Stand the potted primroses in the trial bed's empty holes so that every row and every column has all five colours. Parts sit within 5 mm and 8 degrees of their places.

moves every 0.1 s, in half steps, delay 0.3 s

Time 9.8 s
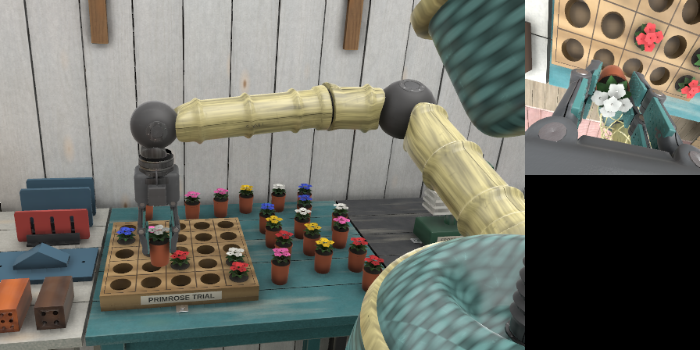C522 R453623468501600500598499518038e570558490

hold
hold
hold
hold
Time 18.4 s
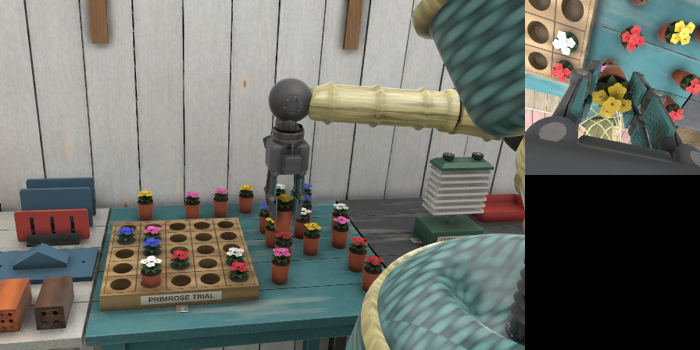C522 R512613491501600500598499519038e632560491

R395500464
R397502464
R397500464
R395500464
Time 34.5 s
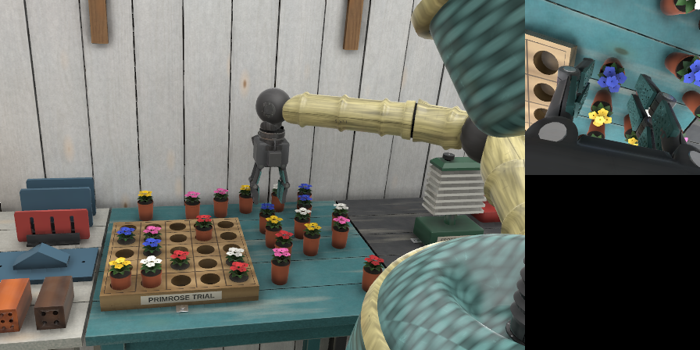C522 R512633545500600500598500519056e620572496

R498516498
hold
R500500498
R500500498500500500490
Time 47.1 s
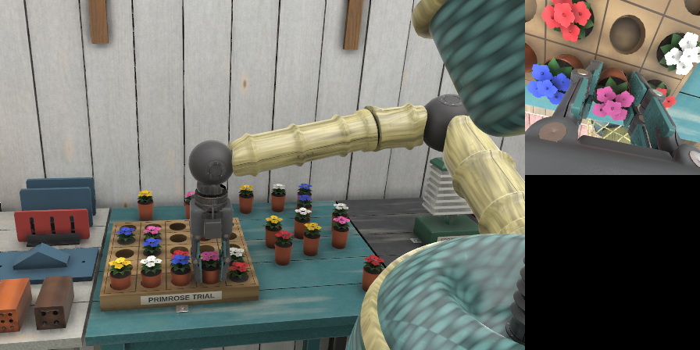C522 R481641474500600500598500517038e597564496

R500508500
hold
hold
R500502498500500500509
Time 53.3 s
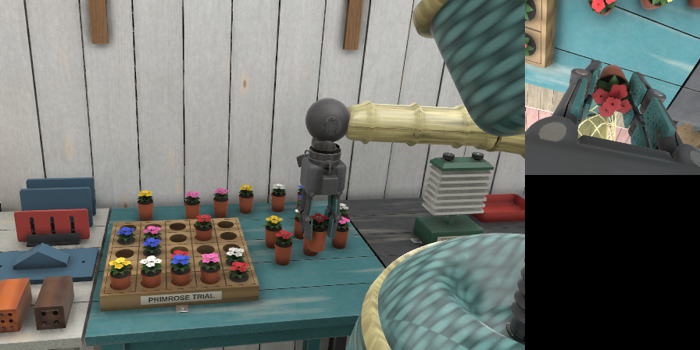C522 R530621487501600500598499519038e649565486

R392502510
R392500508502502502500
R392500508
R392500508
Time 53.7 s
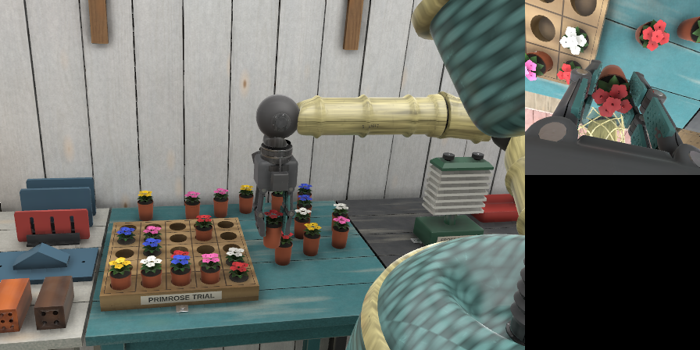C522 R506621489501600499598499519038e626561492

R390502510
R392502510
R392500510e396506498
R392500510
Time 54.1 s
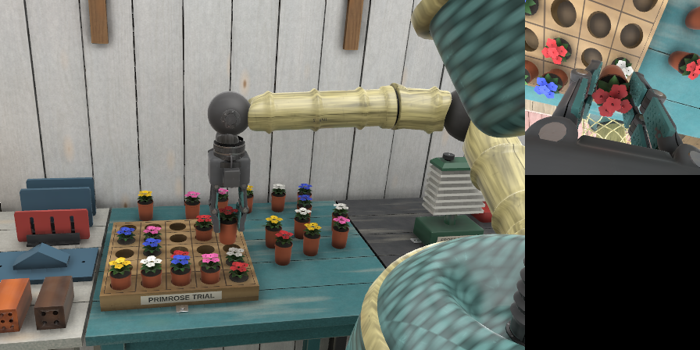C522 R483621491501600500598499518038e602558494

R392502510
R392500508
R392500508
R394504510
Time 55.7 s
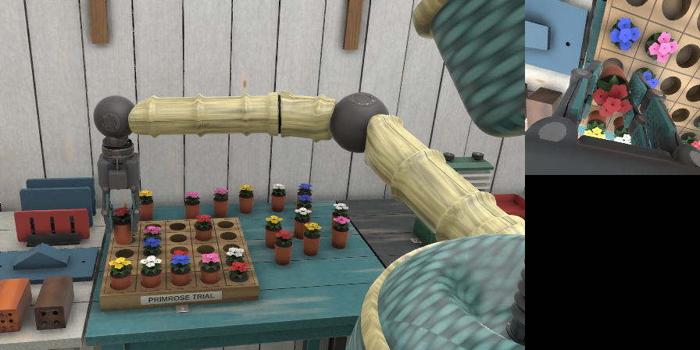C522 R431630495500600500598500518038e550565486

R500526500
R500524500
R500522500
R500516500
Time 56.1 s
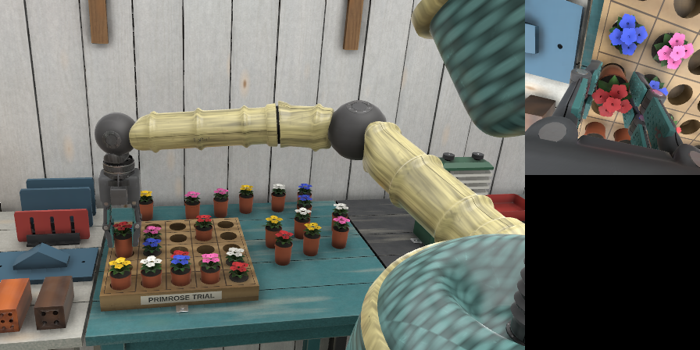C522 R431637496500600500598500518038e550568487

R500508500
hold
R500500498
hold
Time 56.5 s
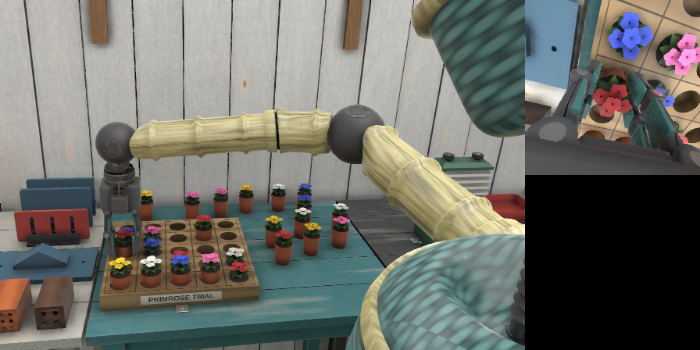C522 R431641496500600500598500518038e550570487

hold
R500502500498502500508
hold
R500500500500500500500
hold
R500488498
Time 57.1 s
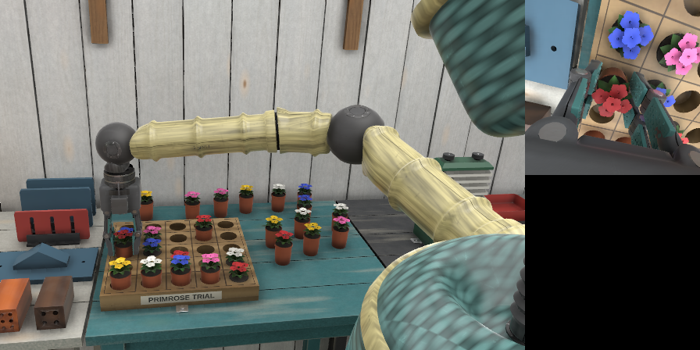C522 R431641496500600499599500517047e550570487

R500470500
R502448500
R504430500
R522436509500500500510
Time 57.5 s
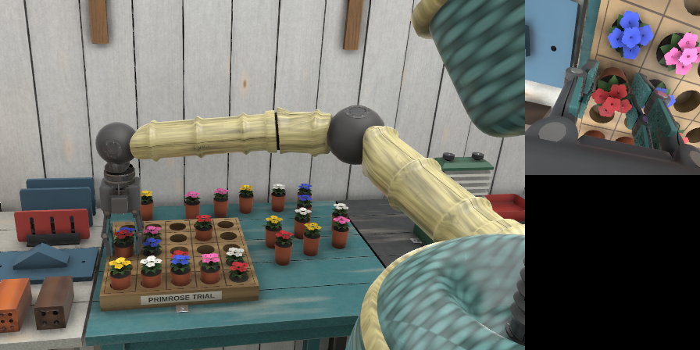C522 R431639496500600500598500518047e550569487

R551462522
R577486535
R592496541
R596498540
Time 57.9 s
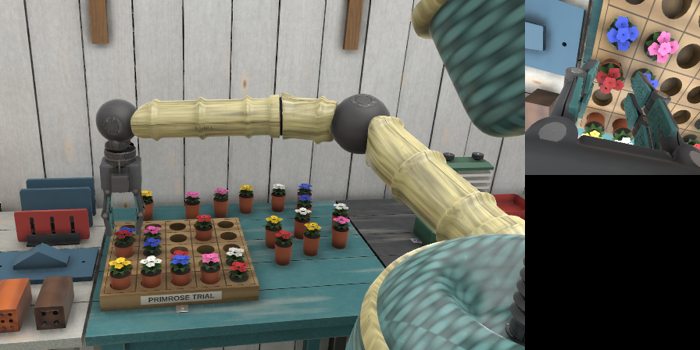C522 R435627497500600500598500517053e556563487

R598498540
R598500540
R598500540
R598500540
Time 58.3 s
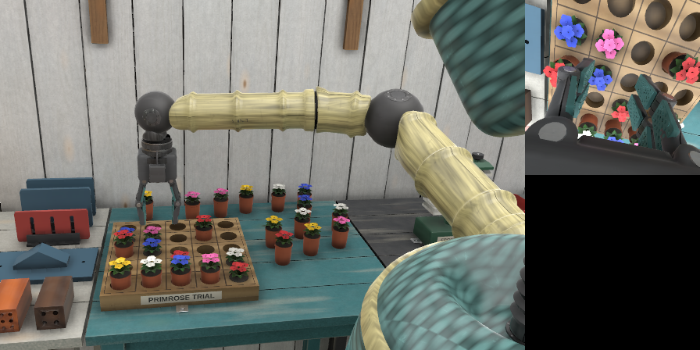C522 R455626506500600500598500518057e577562493

R596498540e588512509
R596498540
R596500540
R596500540
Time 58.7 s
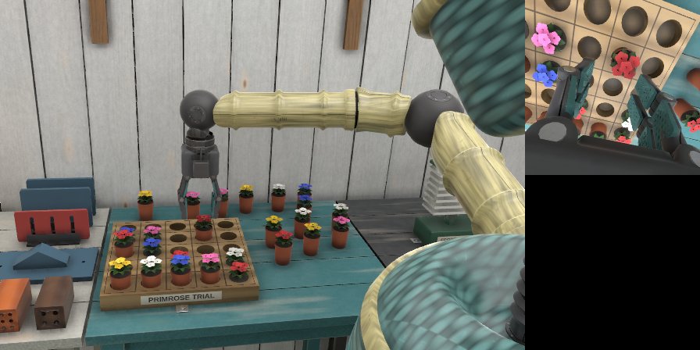C522 R476626515500600500598500518057e597563496

R594498540500498500500
R596498540
R596500540500500498500
R596500540
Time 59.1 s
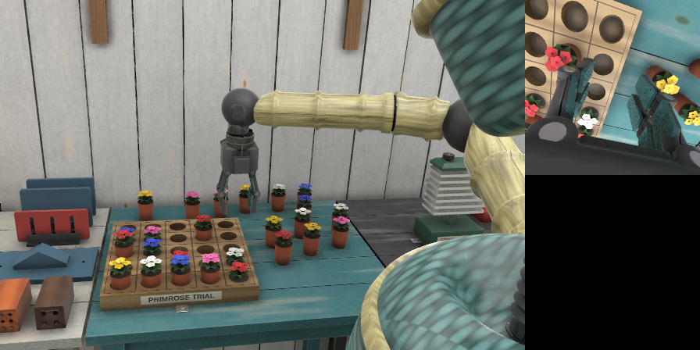C522 R498626524499600500598501518057e617565495

R596498540e575518485
R596498540e573518483
R596500540e571518481
R596498540
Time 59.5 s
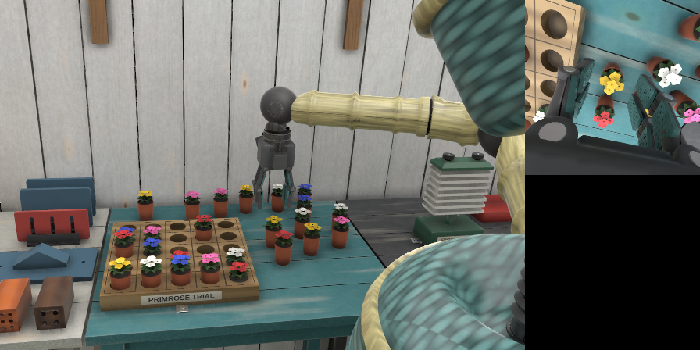C522 R519626533500600500598500518057e634568492

R596498540
R594502540
R592506539
R573512529
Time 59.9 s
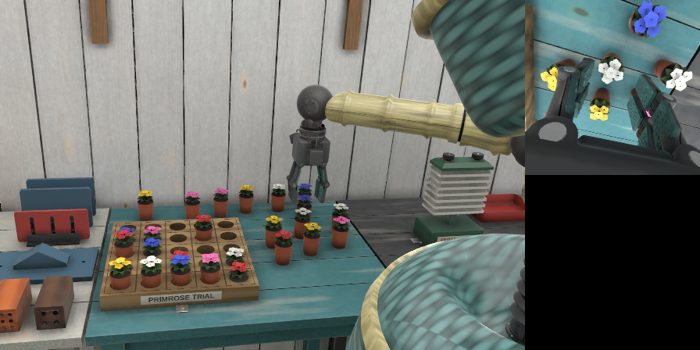C522 R540626542500600500598500518057e649571488

R543518516
R518516507
hold
hold
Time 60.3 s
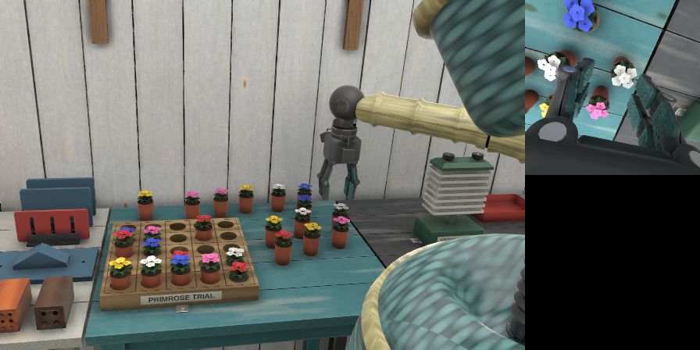C522 R558628550499600500598501518057e659575484

hold
hold
hold
R500498498500498500500
R498498498
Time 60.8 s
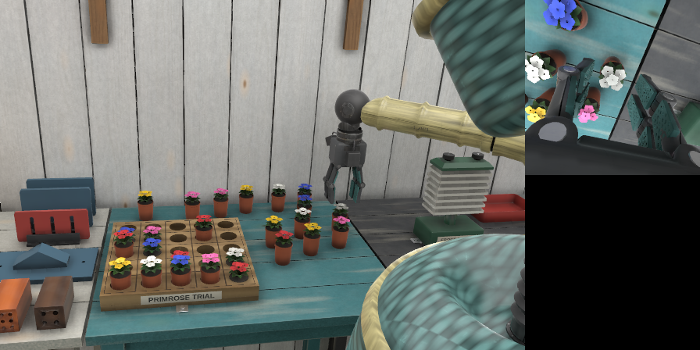C522 R560630550500600500598500518057e659575484

hold
hold
hold
R498524500
R498550500
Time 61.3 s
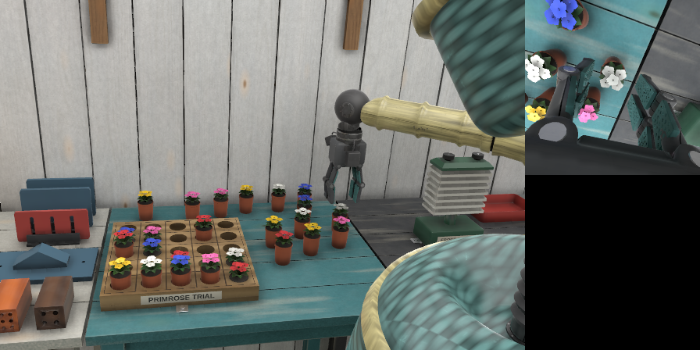C522 R559629550500600500598500519057e659575484

R500560500
R500556498500500500490
R500538498e502518502
R498518498
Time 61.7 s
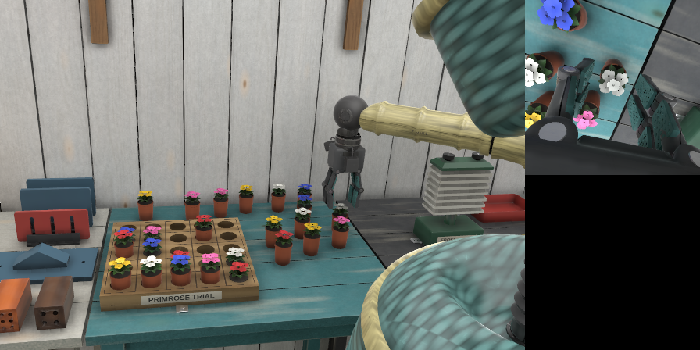C522 R559638550500600500598500519057e659577484

hold
hold
R500498500500500500489
R500498500
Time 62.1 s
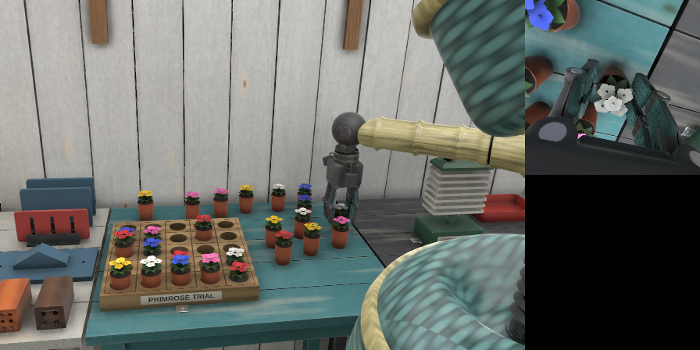C522 R559644550500600500598500519046e659580485

hold
hold
R498496498
R498478498
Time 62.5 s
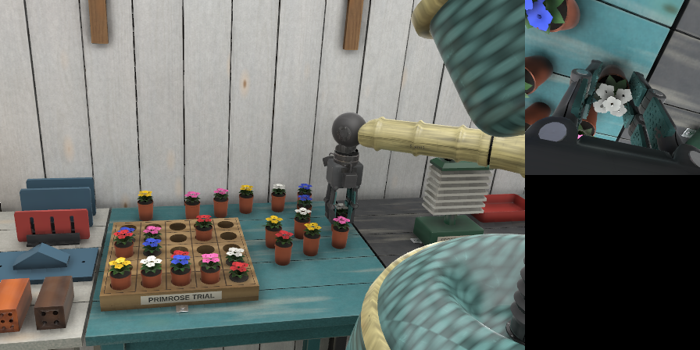C522 R559644550500600499598500519038e659580485

R496456496
R486428491
R473410483
R451414472
R430430461
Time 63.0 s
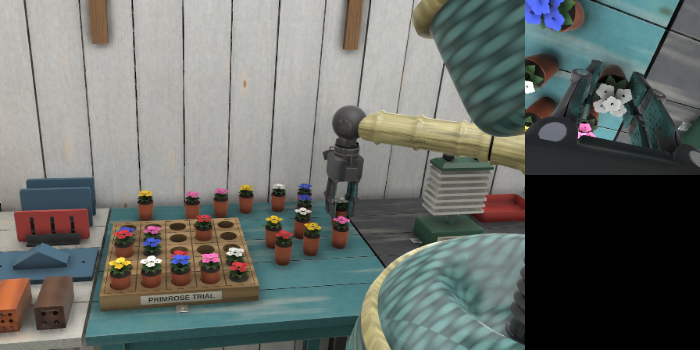C522 R558635549500600500598500519038e659577484

R416452453e449476518
R410472449500502500500
R408488448
R406494446
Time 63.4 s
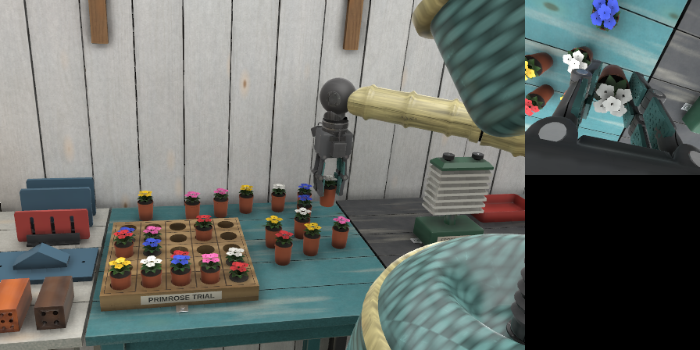C522 R544620542500600500598500519038e651570487

R404496446
R406498448
R406500448e429486515
R406500448e425492515
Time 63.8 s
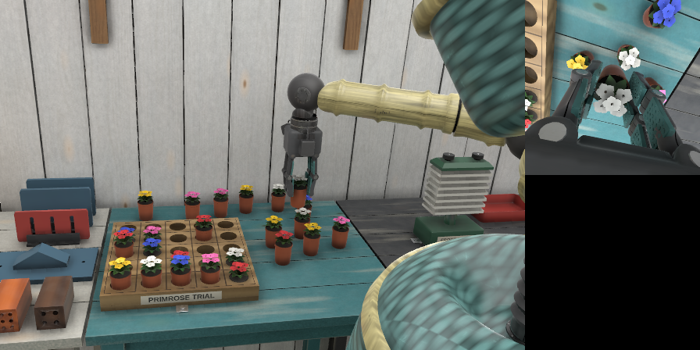C522 R521618529500600500598500518038e637565491

R406500446
R406500446
R406500448
R408504448
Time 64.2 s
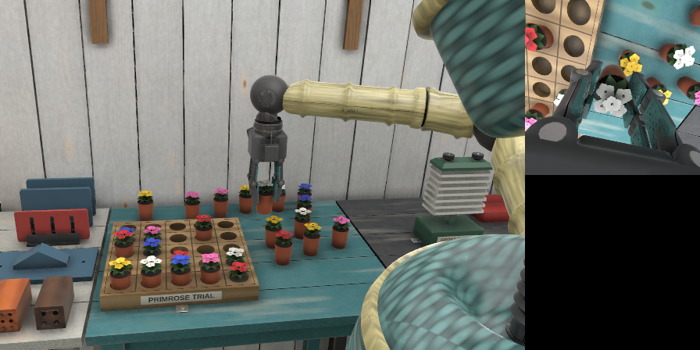C522 R503618519500600500598500518038e620562494

R412514449500502500500
R420524455
R447530470
R473528485
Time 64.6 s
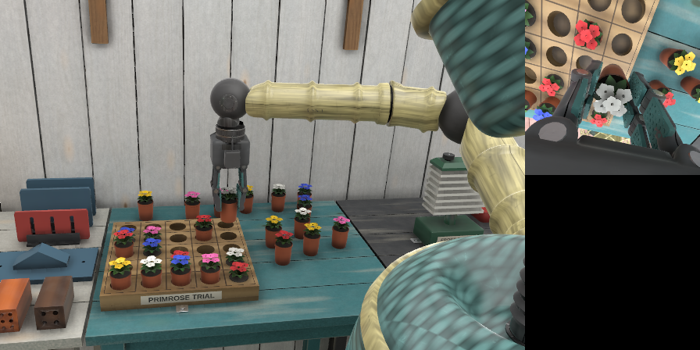C522 R483620508501600500598499517038e602559494

R494516496
R500504498
hold
hold
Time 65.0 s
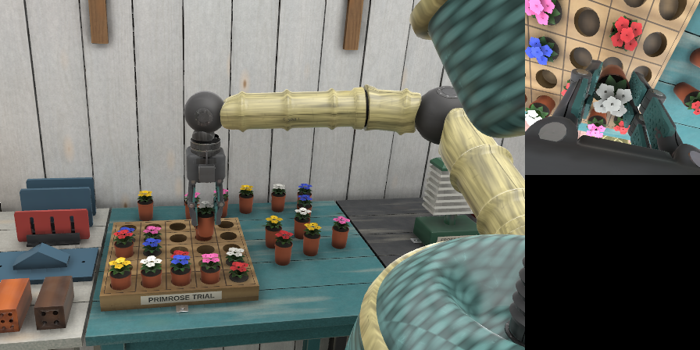C522 R475625504501600500599499517038e594560495

hold
hold
R502500500
hold
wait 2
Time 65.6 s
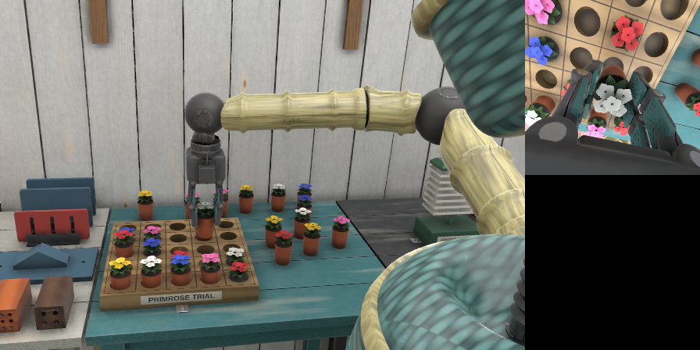C522 R475625503500600500598500517038e595560495

R500522500e502516504
R500544500e502528508
R500546500
R500534500
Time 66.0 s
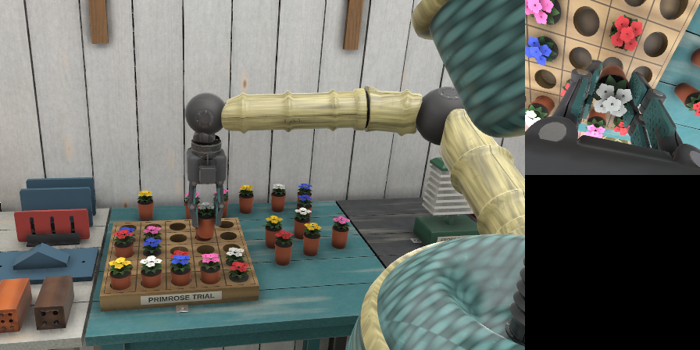C522 R476627503500600500598500517038e595562495

R500528498
R500524498
R500524500
R500522500
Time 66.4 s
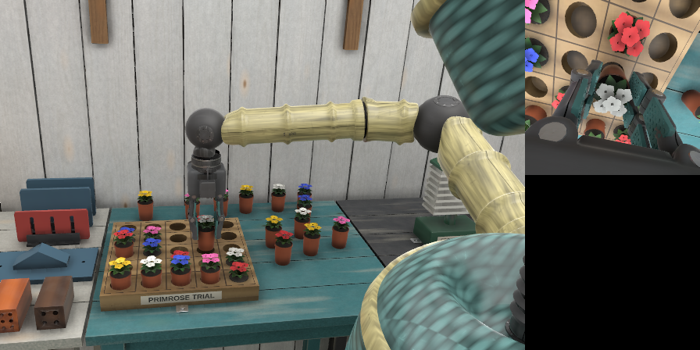C522 R476635504500600500599500517038e595566496

R500516498
R500510498
hold
hold
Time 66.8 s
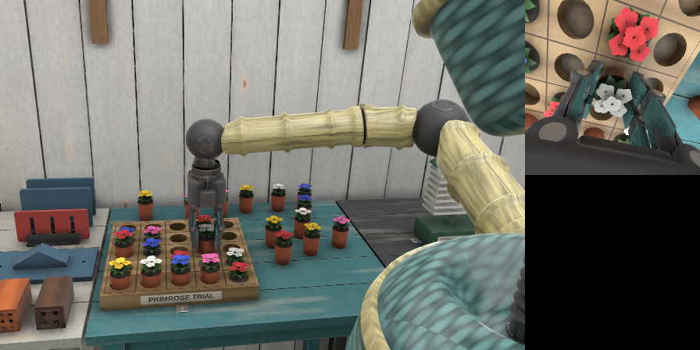C522 R476640504500600500599500517038e594568497

R500502500500500500508
hold
hold
hold
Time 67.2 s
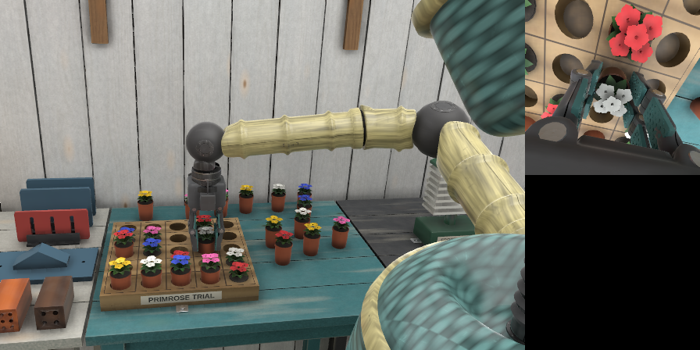C522 R476641504500600500599500517038e594568497

R500492498
R500478498
R500458500
R500436500
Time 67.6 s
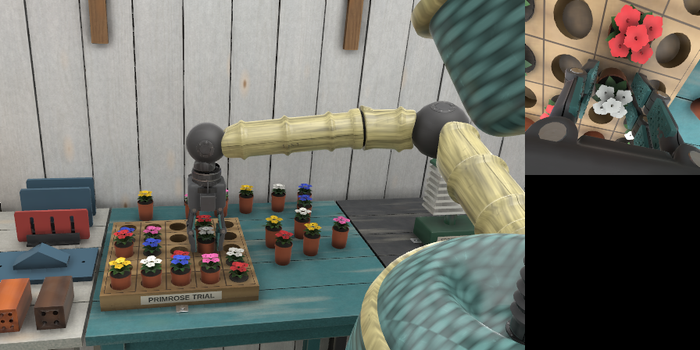C522 R476641504500600500599500517046e594568497

R498424498500500500510
R498426498
R500440498
R500460500
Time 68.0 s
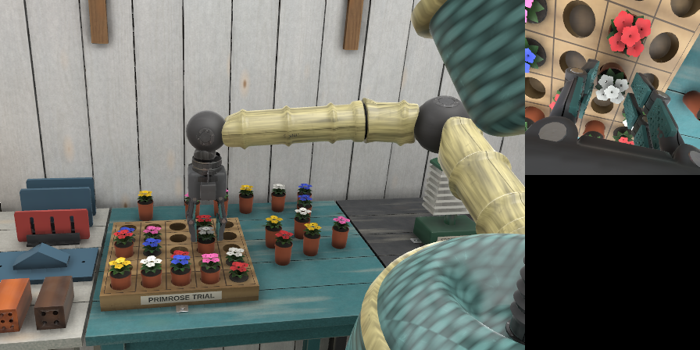C522 R476630504500600500599500517046e595562495

R500478500
hold
hold
hold
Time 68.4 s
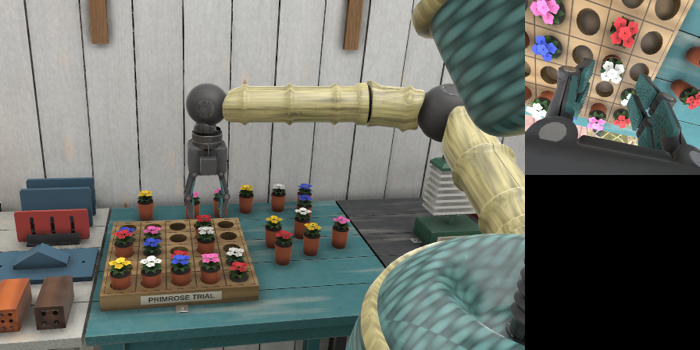C522 R476619504500600500599500517056e595558494

hold
hold
R498500498
hold
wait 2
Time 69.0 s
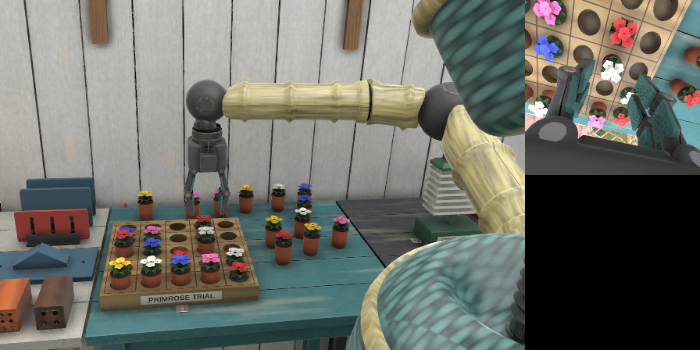C522 R476619504500600500599500517056e595558494

B504500500
B515500500
B529500500
B540500500
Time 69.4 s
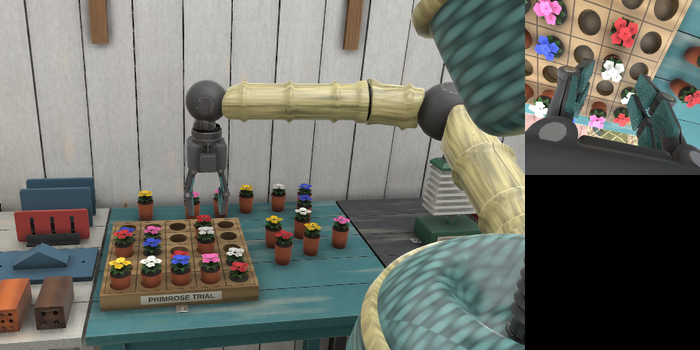C522 R476618504500600500598500517056e595558495

R496504504500500500500 B547500500
B547500500
B542500500
B531500500
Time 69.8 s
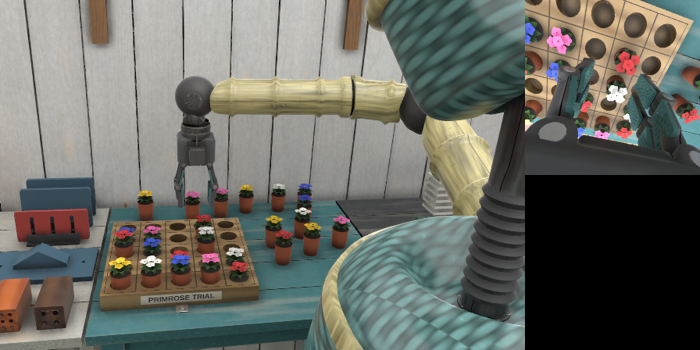C522 R466619517500600500598500517056e585558508

B516500500
hold
hold
hold
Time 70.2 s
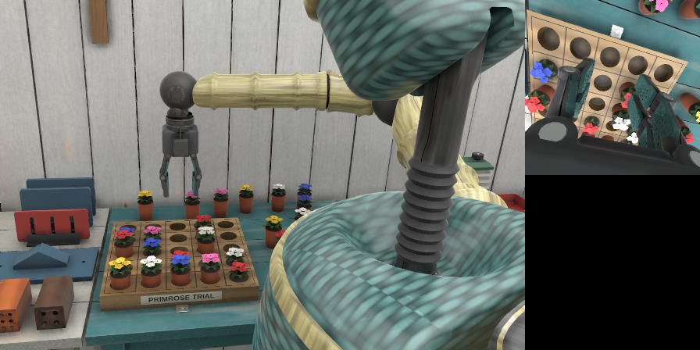C522 R457619529500600500599500517056e577558518

hold
hold
hold
hold
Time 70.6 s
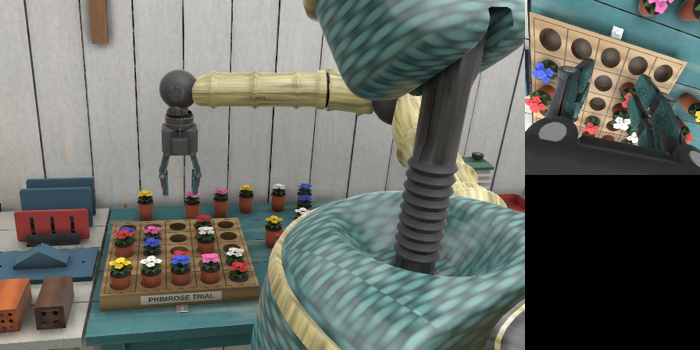C522 R458619528500600500598500517056e577558518

hold
hold
R518500507
R541498516
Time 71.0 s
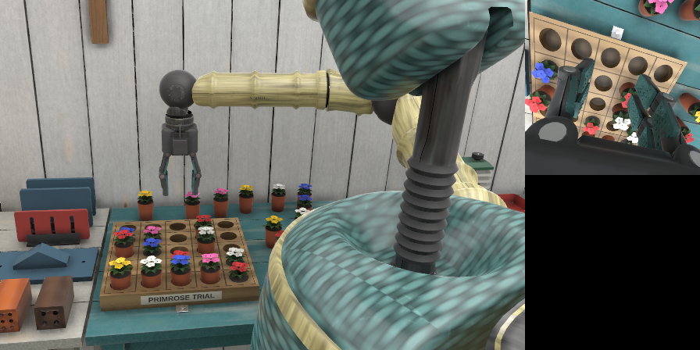C522 R458619528500600500598500517056e577558518

R569498529
R590500539
R598500542
R598498542
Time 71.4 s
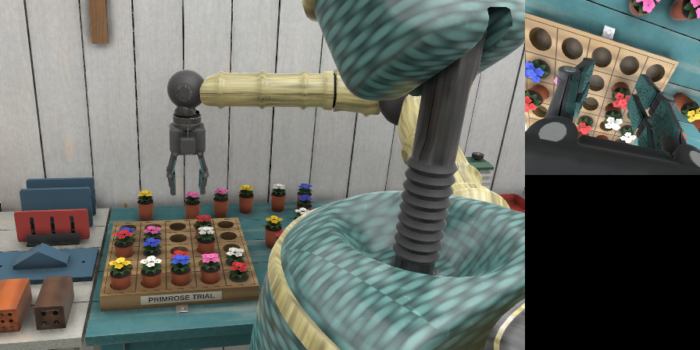C522 R466619532500600500598500517056e586558519

R598498540
R598498540500498498500
R598500542e582522487
R596500542e579524485
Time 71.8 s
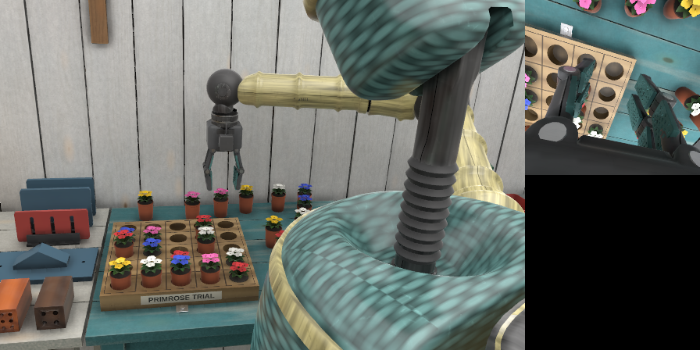C522 R488619541499600500598501517056e606561517

R596500542e579520481
R596500542e575520479
R596506540
R596514540
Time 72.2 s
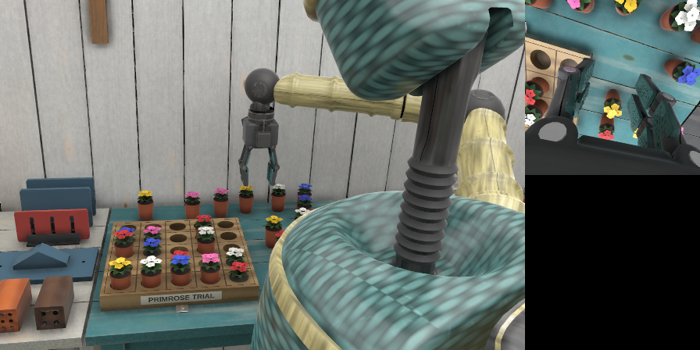C522 R510619550500600500598500518056e624566514

R587528537
R575540531
R547540520
R520532509
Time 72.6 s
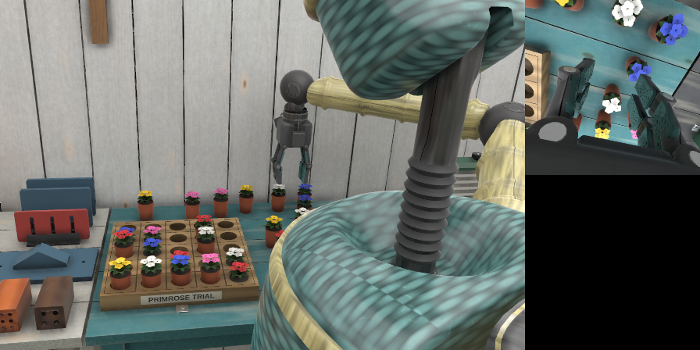C522 R530622559500600500598500518056e639571509

R504518502
hold
hold
hold
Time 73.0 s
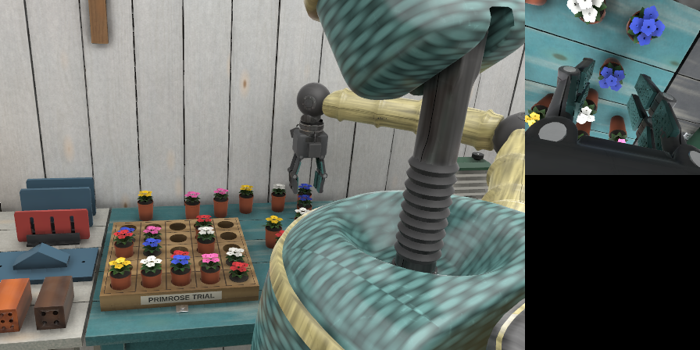C522 R537630562500600500598500518056e643574507

hold
hold
R498498498
hold
R498498498
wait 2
R498524496
R498548496
R500560498
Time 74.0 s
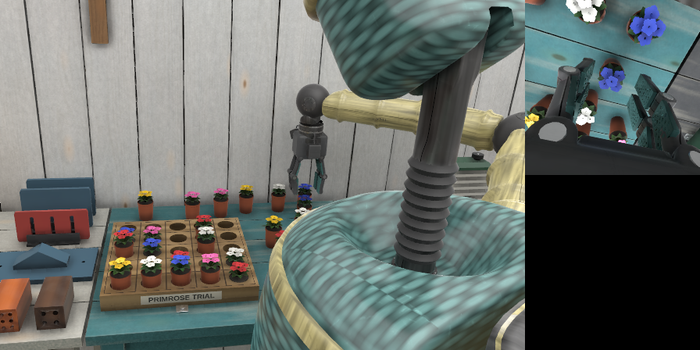C522 R537630562500600500598500518056e643574507

R500556498500500500490
R500536498
R500518498e500514502
hold
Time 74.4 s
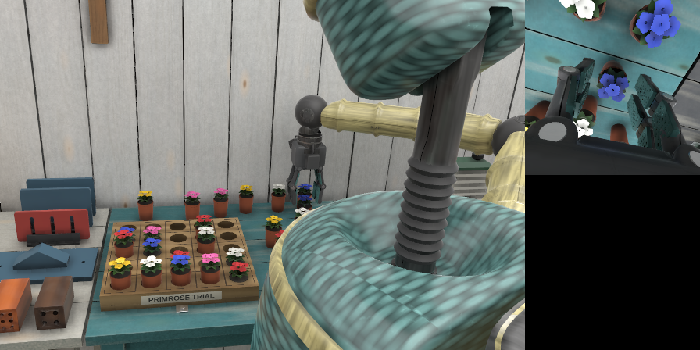C522 R537640562500600500598500518055e643577508

hold
hold
R498498498500500500490
hold
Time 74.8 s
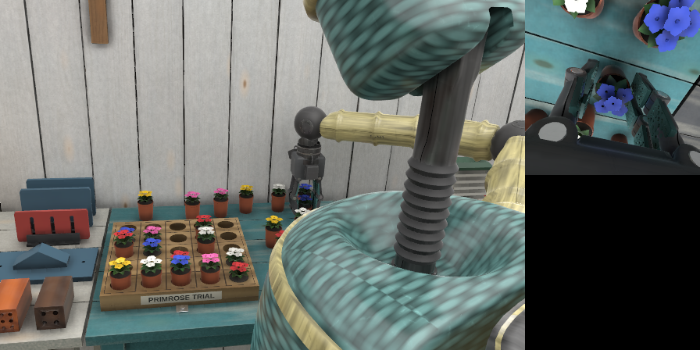C522 R537644562500600500598500518046e643579508

hold
hold
R500490500
R500470500
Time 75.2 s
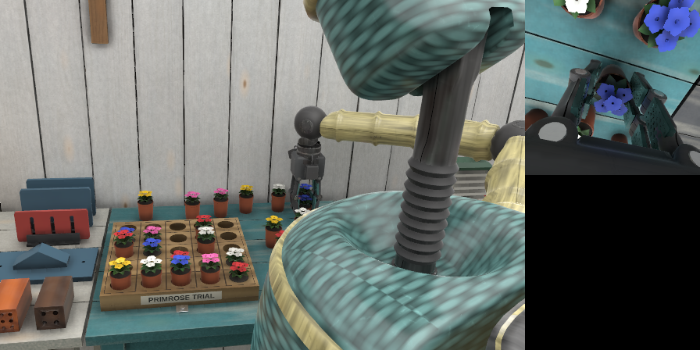C522 R537644562500600500598500518038e643579508

R496442494
R489414486
R479406475
R466410459
